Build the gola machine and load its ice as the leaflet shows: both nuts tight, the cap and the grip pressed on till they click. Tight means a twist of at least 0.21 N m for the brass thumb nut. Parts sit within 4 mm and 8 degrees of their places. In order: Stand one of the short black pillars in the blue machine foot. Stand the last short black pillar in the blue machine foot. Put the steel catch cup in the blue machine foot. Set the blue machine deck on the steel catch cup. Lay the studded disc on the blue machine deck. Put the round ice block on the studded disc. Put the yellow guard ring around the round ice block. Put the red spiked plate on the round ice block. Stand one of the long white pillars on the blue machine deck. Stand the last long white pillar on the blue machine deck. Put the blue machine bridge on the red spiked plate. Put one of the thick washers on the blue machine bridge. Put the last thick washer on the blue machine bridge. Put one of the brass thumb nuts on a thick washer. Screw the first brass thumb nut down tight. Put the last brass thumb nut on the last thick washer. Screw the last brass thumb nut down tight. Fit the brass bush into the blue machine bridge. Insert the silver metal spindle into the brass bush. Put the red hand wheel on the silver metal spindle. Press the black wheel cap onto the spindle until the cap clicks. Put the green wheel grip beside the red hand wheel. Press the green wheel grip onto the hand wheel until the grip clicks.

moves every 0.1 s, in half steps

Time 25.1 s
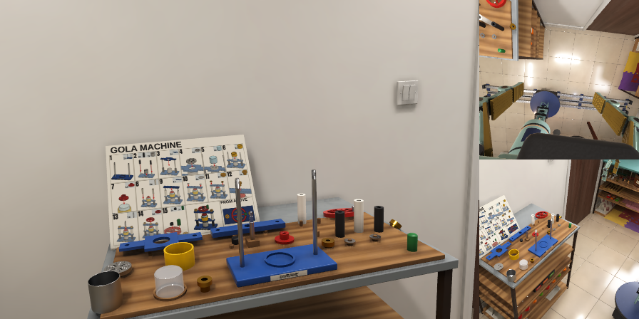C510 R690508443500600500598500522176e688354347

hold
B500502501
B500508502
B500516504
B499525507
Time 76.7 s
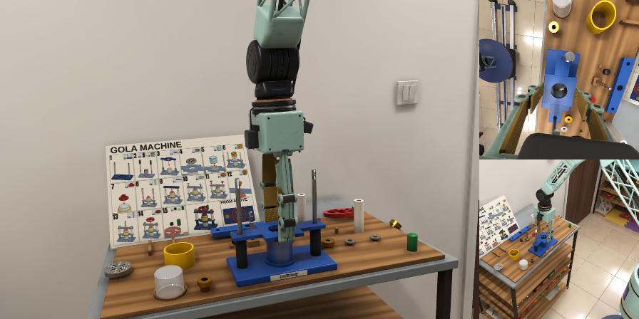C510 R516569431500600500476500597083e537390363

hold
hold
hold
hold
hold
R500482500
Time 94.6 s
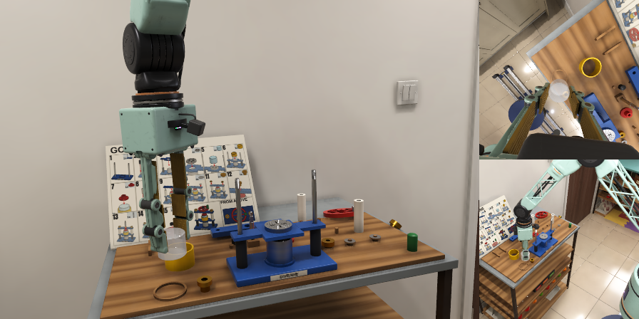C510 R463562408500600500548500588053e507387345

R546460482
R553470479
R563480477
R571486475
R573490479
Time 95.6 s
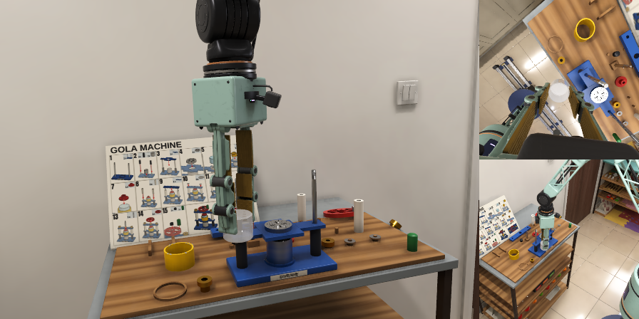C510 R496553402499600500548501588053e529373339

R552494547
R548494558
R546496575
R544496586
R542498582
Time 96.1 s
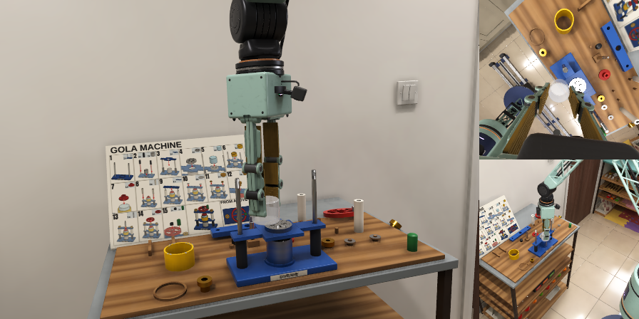C510 R509551417499600499548502588053e537377348

R535500569
R524512547
R512524527
R505526512
R501520503
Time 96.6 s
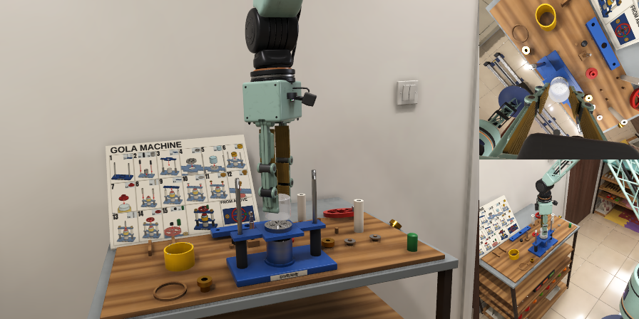C510 R516555431500600499548501588053e540383356

hold
R499504497
hold
R500500500
hold
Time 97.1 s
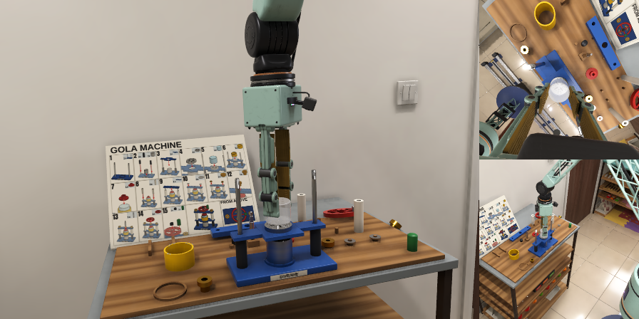C510 R516557431500600500548500588053e539383356

hold
hold
R500502500
R500506500
R500508500
R500508500
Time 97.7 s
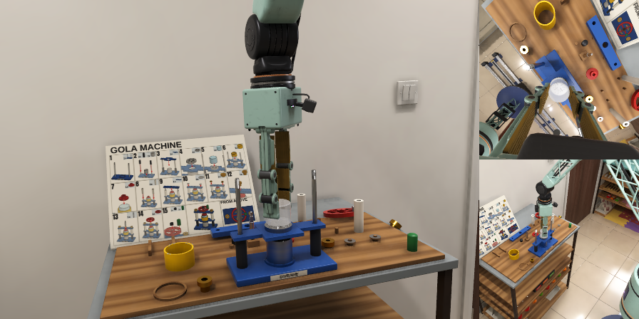C510 R516558431500600500548500588053e539384357

R500506500
hold
R500500500
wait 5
R500500500500500500513
hold
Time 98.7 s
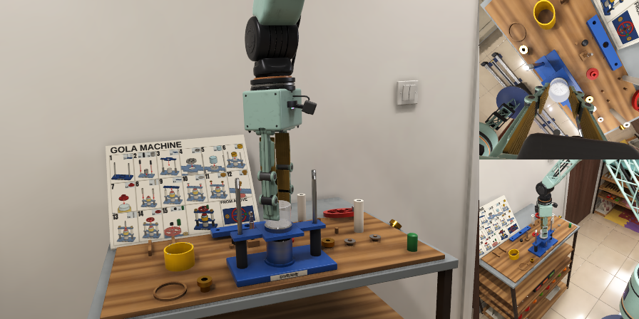C510 R516558431500600500548500588053e539384357

hold
hold
hold
hold
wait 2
R500484500
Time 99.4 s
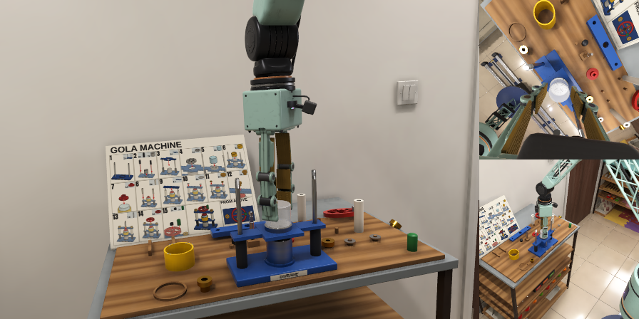C510 R516558431500600500548500588067e539384357

R500462500500500500521
R500432500
R498416499
R496414500
R493424501
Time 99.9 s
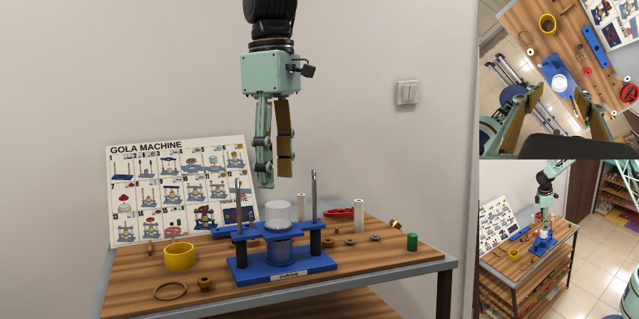C510 R515539431500600501548499588088e542376348

R485438503
R477448504
R468462505
R460478506
R448496508
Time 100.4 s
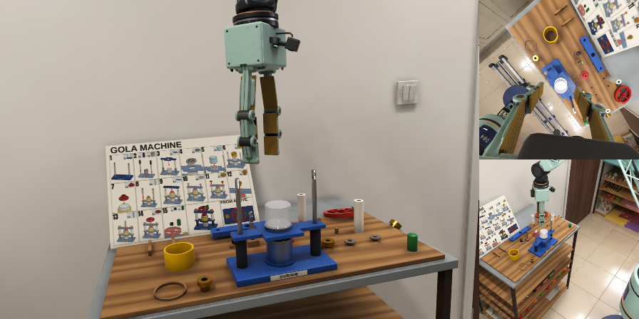C510 R507528432500600500548500588088e540372343

R438508509
R428524511
R422534510
R409544512
R401552514
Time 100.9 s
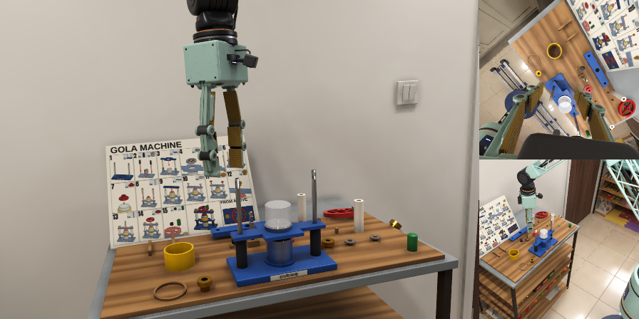C510 R486536435501600499548500588088e528381349

R408552514
R421548511
R433548509
R439552508
R449558506
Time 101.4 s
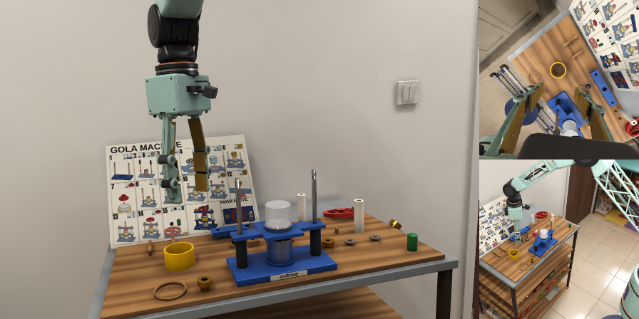C510 R466550438501600499548500588088e513394356

R458560507
R467568507
R475574504503500504500
R482570504
R490560501
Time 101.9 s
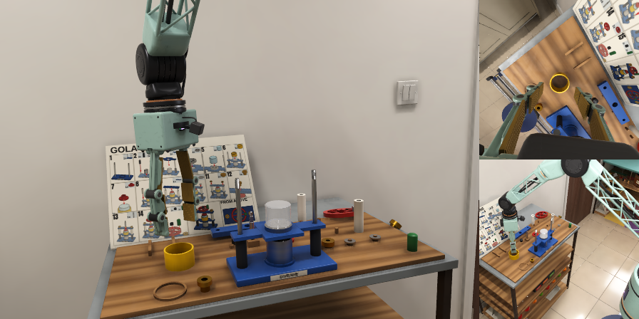C510 R459568440501600499548500588088e505406363

R497544501
R500526500
R500510500
hold
hold
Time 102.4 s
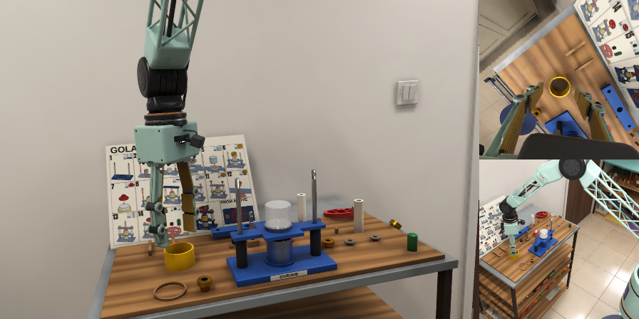C510 R459573440500600500548500588088e504409365

hold
hold
hold
R502514501
R504530502
R502542501
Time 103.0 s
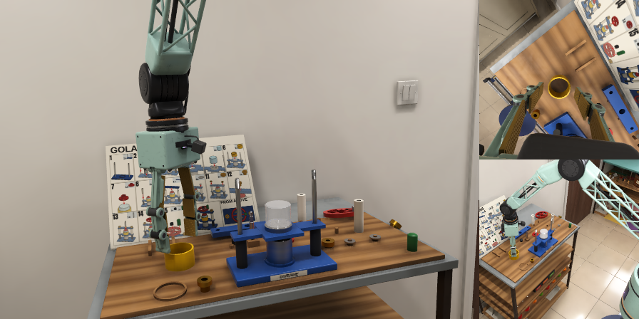C510 R459577440500600500548500588088e504411366

R500540500
R500530500
R500520500
R500508500
hold
hold
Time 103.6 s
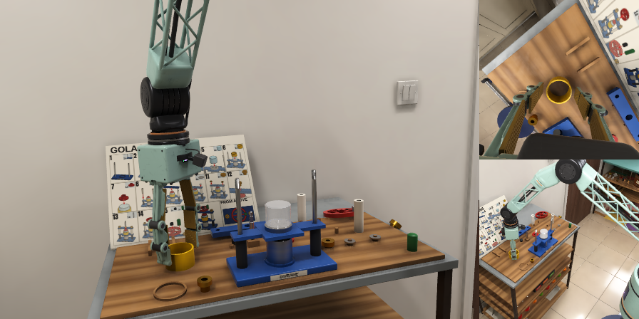C510 R459583440500600500548500588088e502415368

R500500500500500500471
hold
hold
hold
hold
hold
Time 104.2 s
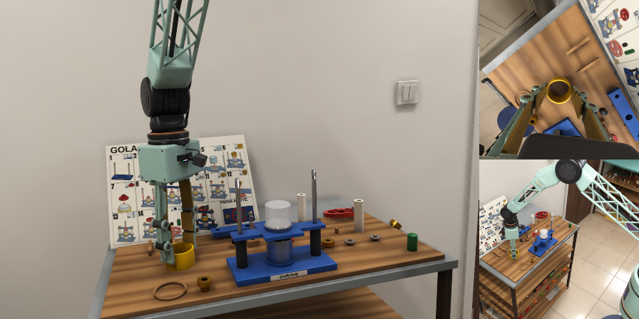C510 R459583440500600500548500588067e502415368

hold
hold
R503486499500500500490
R508470502
R527452513
R548444524
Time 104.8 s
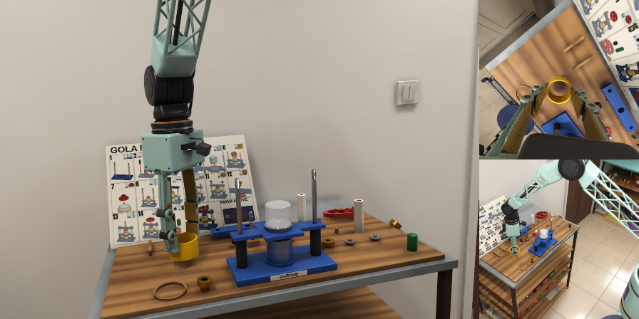C510 R463576441500600501548499588066e505411367

R571436537
R588432543
R590432547
R588434543
R578440536
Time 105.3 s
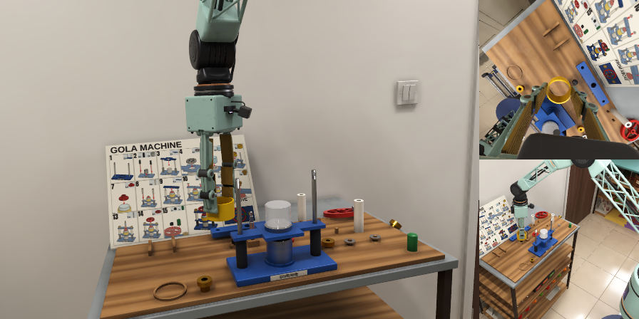C510 R486558452498600500548501588066e522401367

R570448527
R561454517
R555456507
R553458495
R547458485
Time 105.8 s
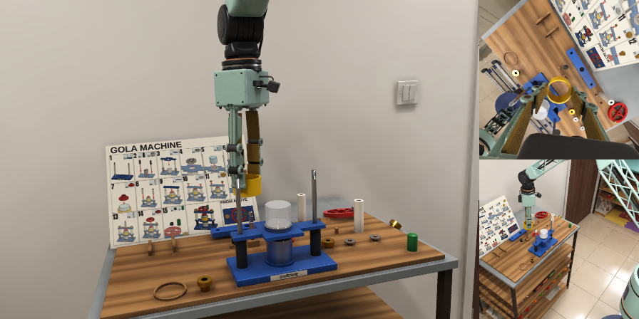C510 R501546454499600500548500588066e533393364

R542462473
R539466467
R535468453
R533468440
R528474436
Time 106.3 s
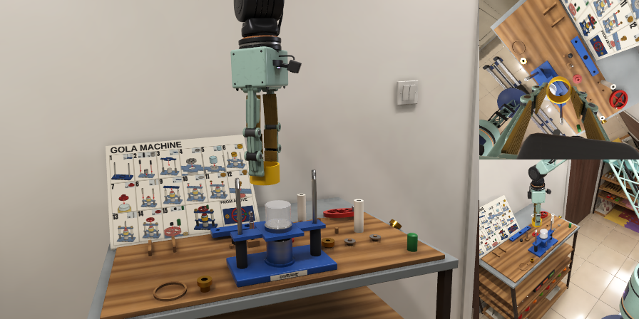C510 R511537442499600502548499588066e540381354

R526486439
R521504450
R517518461
R511534476
R507544488
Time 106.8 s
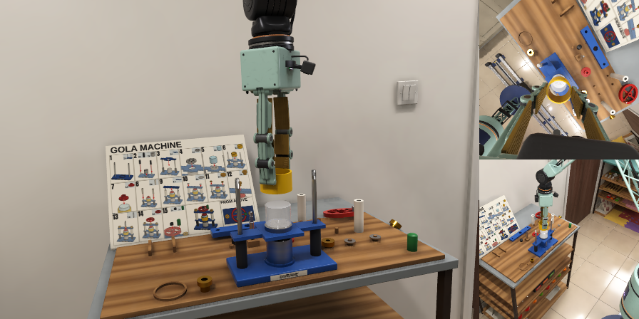C510 R516541431500600500548500588066e542375348

R502538496
R501524498
R498508499
hold
hold
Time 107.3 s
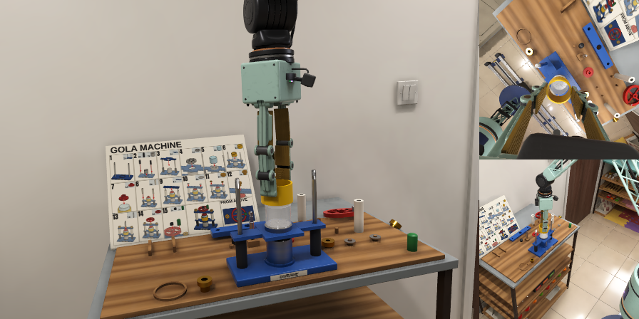C510 R516545431500600500548500588066e541378351

hold
hold
R502516501
R502532501
R500548500
R500550500
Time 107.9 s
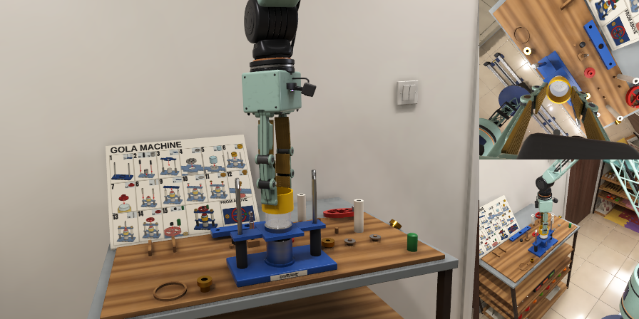C510 R516550431500600500548500588066e540381354

R500540500
R501526498
R501510498
R500502500
hold
hold
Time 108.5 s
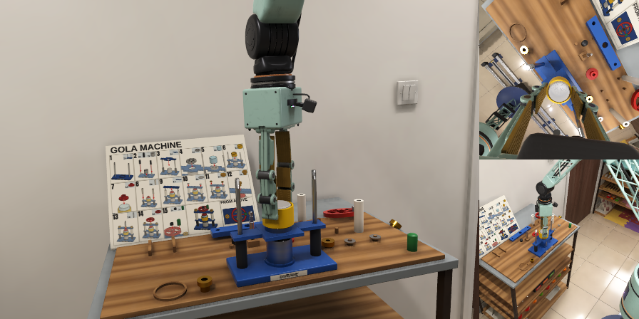C510 R516557431500600500548500588066e539384357

hold
R500502500
R500504500
R500506500
R500506500
R500506500
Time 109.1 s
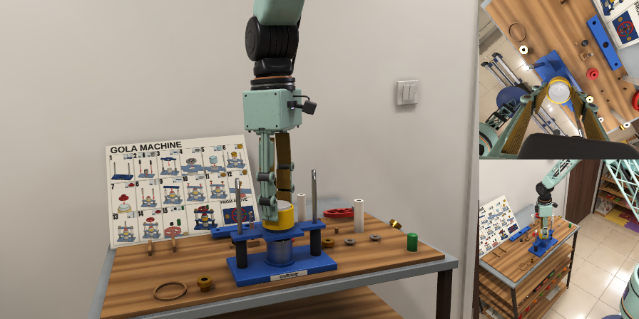C510 R516558431500600500548500588066e539385358

R500504500
R500504500
R500506500
R500508500
R500508500
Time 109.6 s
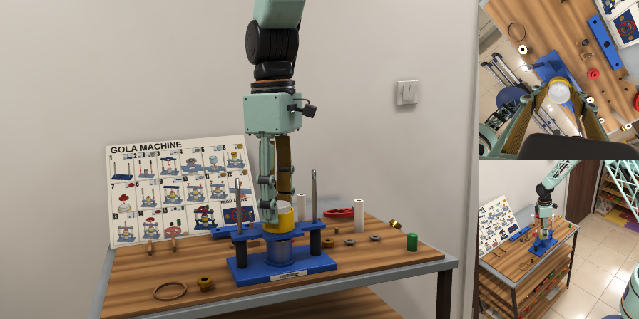C510 R516560431500600500548500588066e539385358

hold
hold
hold
R500502500500500500514
hold
hold
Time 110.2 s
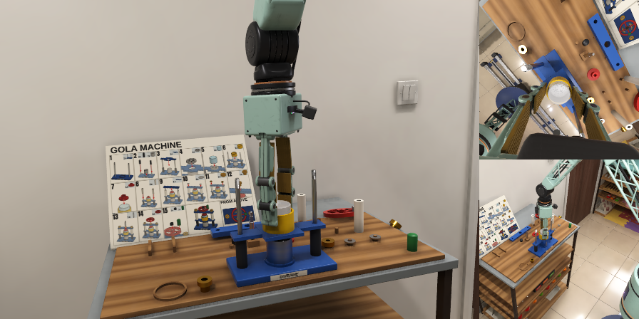C510 R516561431500600500548500588072e539386359

hold
hold
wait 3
R500482500
R499464502500500500463
R500446504
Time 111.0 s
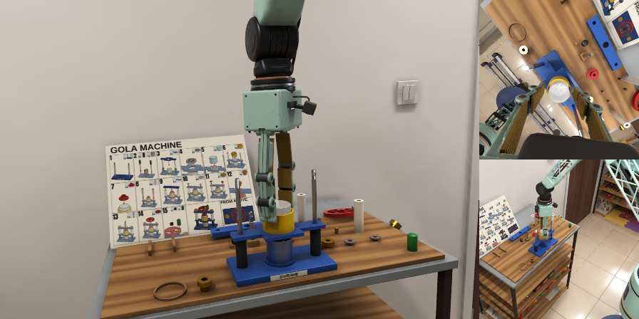C510 R516557431500600500548500588081e539384357

R502444513
R506454526
R509466542
R510484560
R513496573
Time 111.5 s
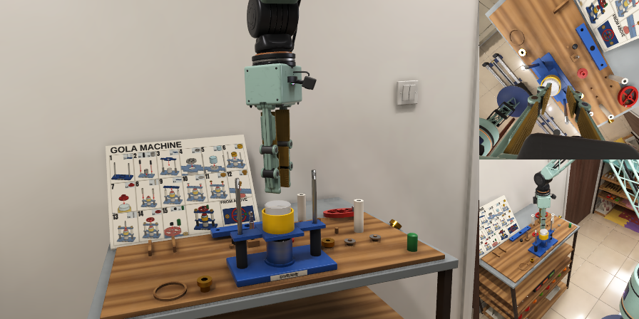C510 R518546440500600500548500588044e542382356

R512512577
R511520572
R511528563
R509536555
R506548547
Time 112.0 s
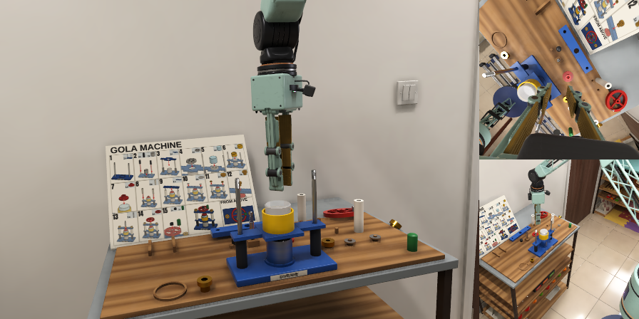C510 R521551457500600498548502588044e543394369

R506558540
R506570531
R505576521
R503574511
R502564505
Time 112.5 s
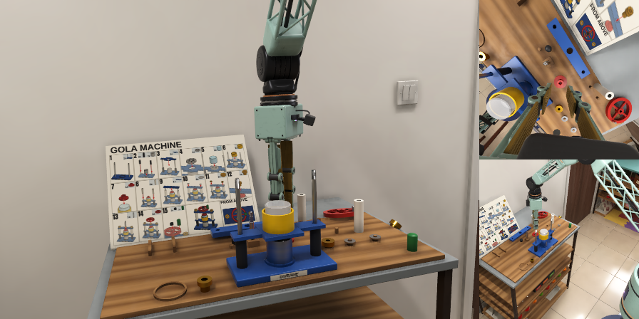C510 R522569465500600498548502588044e543407379

R499546502
R500528500
R501512498
R500504500
hold
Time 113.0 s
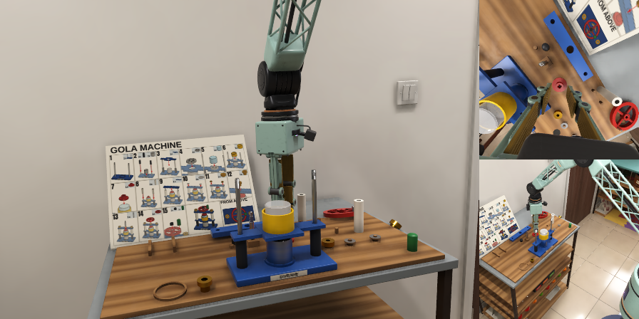C510 R522576465500600500548500588044e542411382

hold
hold
R500514500
R500528500
R502540501
R502540501
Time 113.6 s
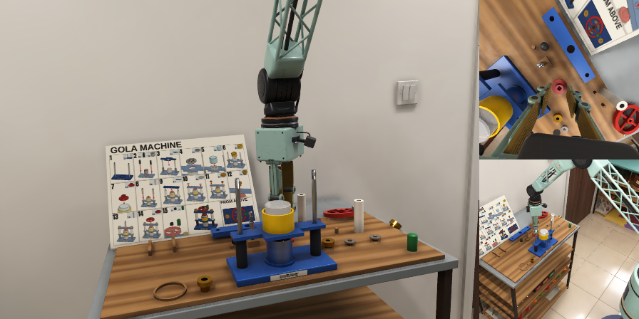C510 R522581465500600500548500588044e542414384

R500532500
R500520500
R500506500
hold
hold
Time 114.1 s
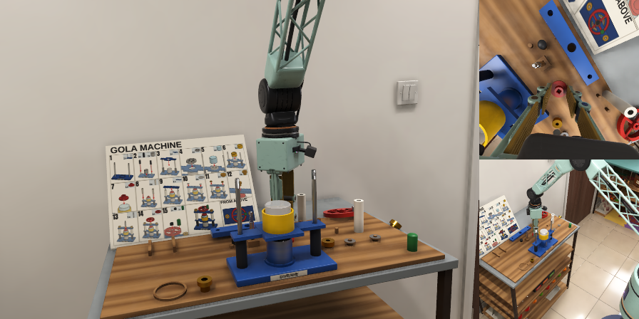C510 R522586465500600500548500588044e541417385

R500500500500500500471
hold
hold
hold
hold
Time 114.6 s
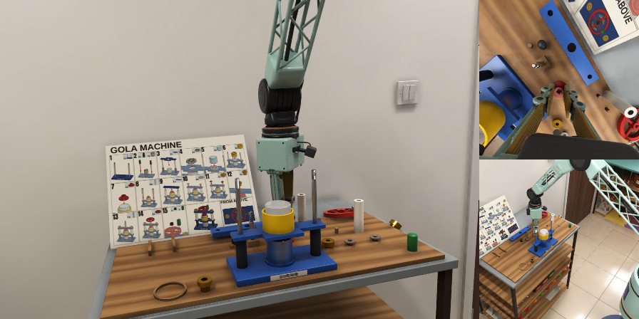C510 R522586465500600500548500588023e541417385

hold
hold
hold
R498484499
R498462499500502500500
R501430498500506500500
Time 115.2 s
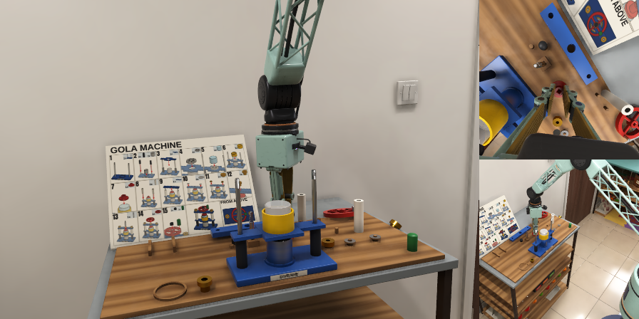C510 R522584465500600500548500588022e541415384

R501412498500510500500
R500408496498512499500
R499416490498514499500
R497424485498514499500
R496430475497512501500
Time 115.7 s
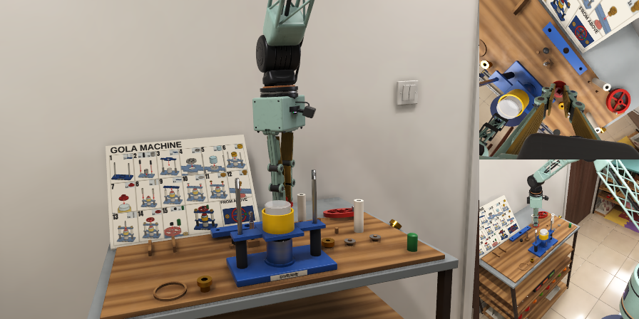C510 R522560463500600501558499581022e543400374

R494436465497512501500
R493444458498512499500
R490450447498514499500
R490458435496514500500
R486464422496514500500
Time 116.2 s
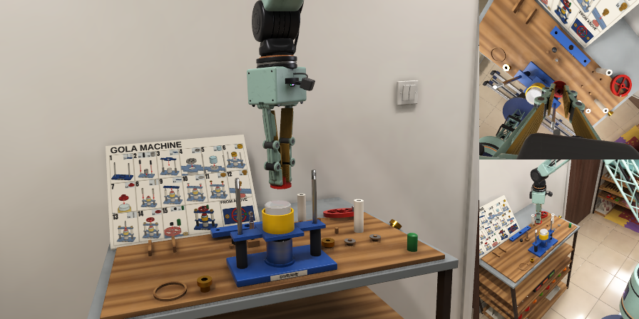C510 R520545450500600502568499573022e544386361

R485468414496514500500
R487482420496512498500
R488498434496510500500
R492520457
R496532477496502500500
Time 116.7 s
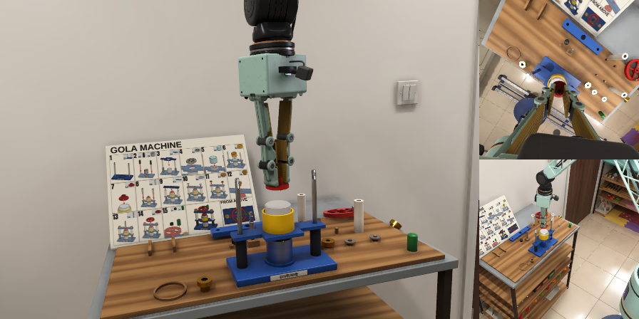C510 R516542432500600501575499566022e542377349

R498534492
R499524497
R501512498
hold
R500500500
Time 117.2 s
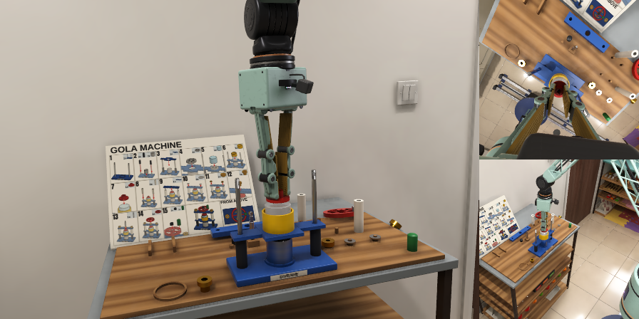C510 R516548431500600500575500566022e541379352

hold
hold
hold
R500502500
R499506502
R499508502
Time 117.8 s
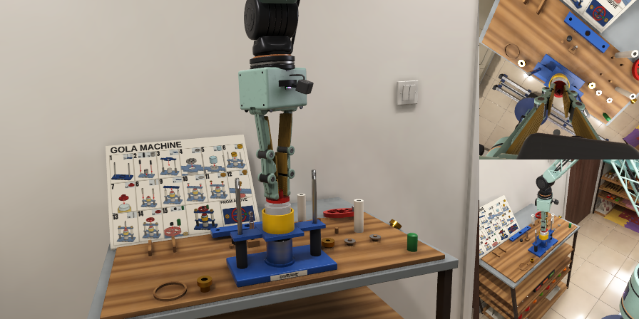C510 R516549431500600500575500566022e541379352

R499510502
hold
R500502500
hold
hold
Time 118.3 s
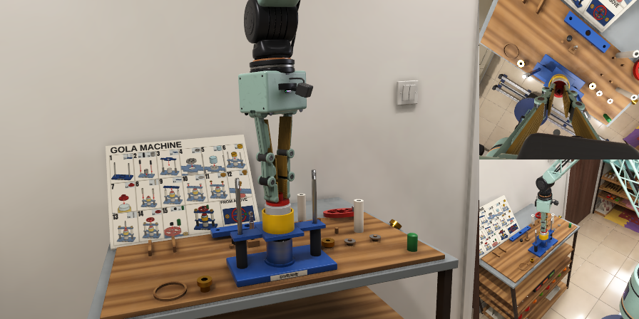C510 R516550431500600500575500566022e541380353

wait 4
R500500500500500500510
hold
R500500500500500500513
hold
hold
hold
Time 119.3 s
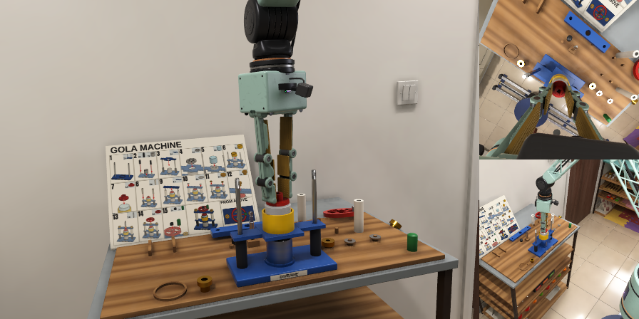C510 R516550431500600500575500566036e541380353

R500486500
R500470500500500500508
R503456504
R506454510
R513462523
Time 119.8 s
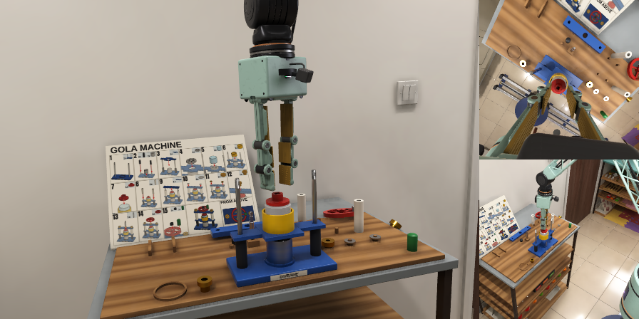C510 R516542432500600501575500566044e542377349

R520476534
R525494550
R532506558
R538516569
R543526571
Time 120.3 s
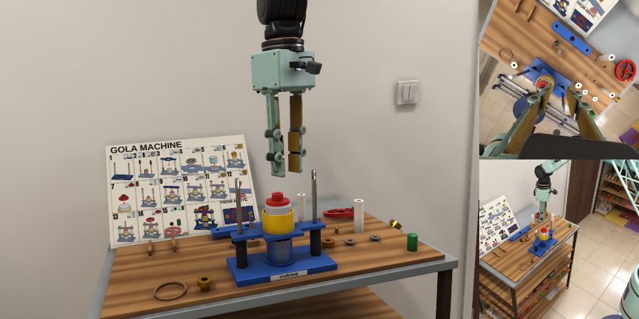C510 R524540445500600499575501566044e547382356

R548530572
R552532567
R557532563
R562534557
R569532549
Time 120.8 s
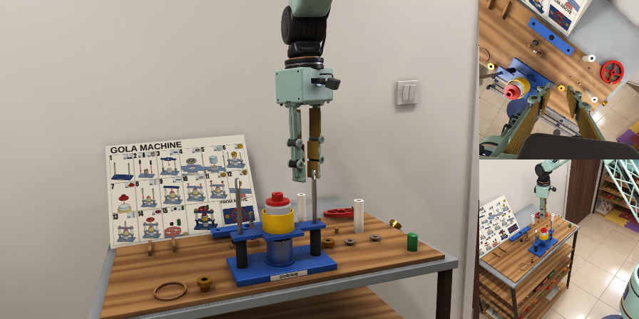C510 R539548462500600498575501566044e554394370

R573532542
R578534536
R583534532
R585532528
R582530524
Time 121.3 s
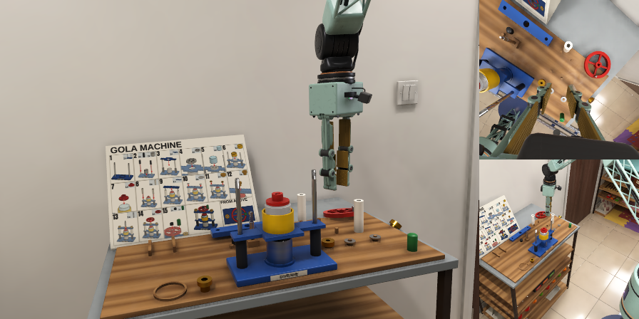C510 R560557472499600499575501566044e566402378

R569526520
R553520515
R536512508
R522508505
R510504503
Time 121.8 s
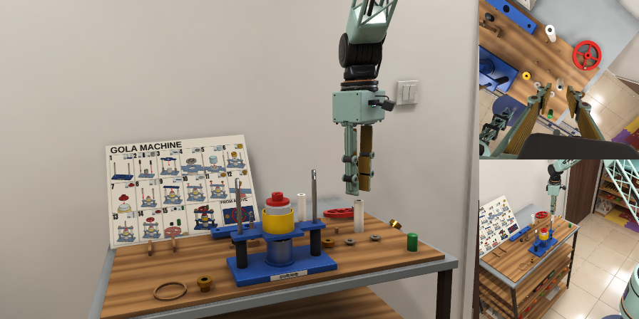C510 R573562475499600500575501566044e573406382

hold
hold
hold
hold
R498512499
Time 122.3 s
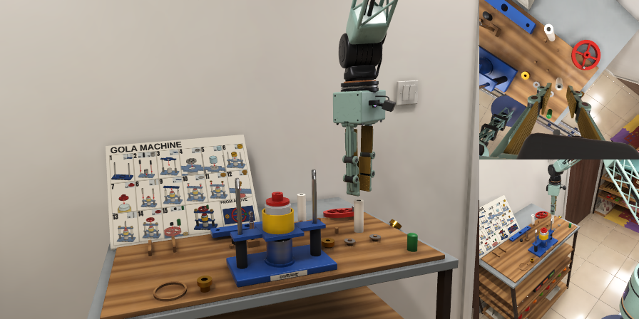C510 R573562476500600500575500566044e573406382

R498524499
R500540500
R500546500
R500544500
R500536500
